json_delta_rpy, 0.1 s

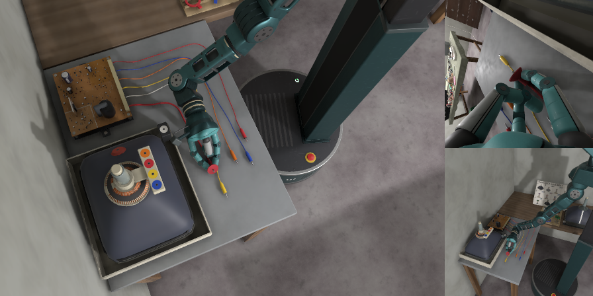R 385 344 24, -22 71 -67, 20 -64 -74, 20, tips 0 30 106, 12 7 156, -11 6 156. Base. Camera 434 658 1066, -8 -32 -94, -99 9 5

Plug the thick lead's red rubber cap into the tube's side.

{"arm": {"position": {"x": -0.8, "y": 0.2, "z": 9.0}, "grip": 0.04}}
